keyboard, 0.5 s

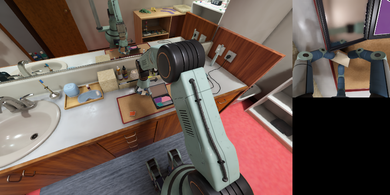R -17 614 526, 1 100 -1, -25 -1 -97, 36, tips 0 -26 132, 23 13 132, -22 12 132. Base. Camera 638, 0 79 62, 100 0 0

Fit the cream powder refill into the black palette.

> a3 r10 s44 i4 e6 j1 x3
